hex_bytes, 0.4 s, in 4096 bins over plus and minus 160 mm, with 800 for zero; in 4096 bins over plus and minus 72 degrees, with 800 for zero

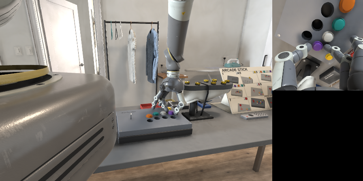R 180 292 668, 0 100 0, -68 0 73, 33, tips 0 -29 176, 30 96 176, 0 28 178, -30 96 176. Base. Camera 377, 0 27 96, 100 2 0

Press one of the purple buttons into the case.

7FF8187DC7F0802800BED8007F080180090F76480080D80180091C757800800800
